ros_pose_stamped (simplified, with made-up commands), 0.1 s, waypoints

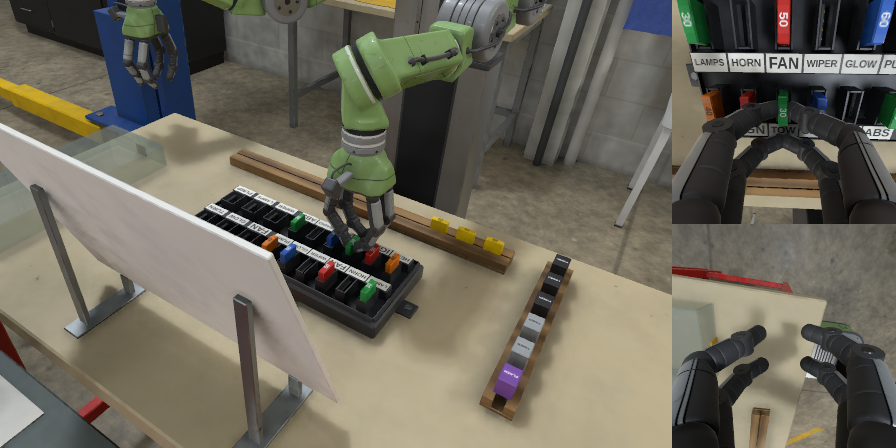R 412 -451 117, 0 0 -100, -99 -17 0, 32, tips 18 -24 146, 18 24 146, -18 24 146, -18 -24 146. L 574 171 60, 2 4 -100, -2 -100 -4, 1, tips 19 7 145, 18 -10 145, -18 -5 145, -18 4 145. Base. Camera 1112 459 530, -69 -42 -59, -54 84 4
right_pose: {position: {x: 0.4121, y: -0.4513, z: 0.1173}, orientation: {x: -0.766, y: 0.643, z: 0.001, w: 0.001}}
right_gripper: {position: 0.0324}
right_thumb: {thumb_x: 0.0184, thumb_y: -0.0239, thumb_z: 0.1464}
right_index: {index_x: 0.0184, index_y: 0.0245, index_z: 0.1463}
right_middle: {middle_x: -0.0184, middle_y: 0.0245, middle_z: 0.1463}
right_ring: {ring_x: -0.0184, ring_y: -0.0244, ring_z: 0.1463}
left_pose: {position: {x: 0.5739, y: 0.1714, z: 0.0595}, orientation: {x: -1.000, y: 0.010, z: -0.011, w: 0.019}}
left_gripper: {position: 0.0012}
left_thumb: {thumb_x: 0.0185, thumb_y: 0.0074, thumb_z: 0.1445}
left_index: {index_x: 0.0184, index_y: -0.0098, index_z: 0.1452}
left_middle: {middle_x: -0.0184, middle_y: -0.0049, middle_z: 0.1447}
left_ring: {ring_x: -0.0184, ring_y: 0.0036, ring_z: 0.1450}
base: {forward: 0.0000, left: 0.0000, turn_left: 0.000}

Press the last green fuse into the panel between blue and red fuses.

right_pose: {position: {x: 0.4133, y: -0.4510, z: 0.1169}, orientation: {x: -0.763, y: 0.647, z: 0.001, w: 0.001}}
right_gripper: {position: 0.0327}
right_thumb: {thumb_x: 0.0184, thumb_y: -0.0241, thumb_z: 0.1464}
right_index: {index_x: 0.0184, index_y: 0.0248, index_z: 0.1464}
right_middle: {middle_x: -0.0184, middle_y: 0.0248, middle_z: 0.1464}
right_ring: {ring_x: -0.0184, ring_y: -0.0247, ring_z: 0.1464}
left_pose: {position: {x: 0.5715, y: 0.1716, z: 0.0450}, orientation: {x: -1.000, y: 0.012, z: 0.000, w: 0.016}}
left_gripper: {position: 0.0000}
left_thumb: {thumb_x: 0.0181, thumb_y: -0.0286, thumb_z: 0.1165}
left_index: {index_x: 0.0184, index_y: 0.0412, index_z: 0.0993}
left_middle: {middle_x: -0.0184, middle_y: 0.0423, middle_z: 0.0978}
left_ring: {ring_x: -0.0184, ring_y: -0.0443, ring_z: 0.0970}
base: {forward: 0.0004, left: 0.0006, turn_left: 0.001}
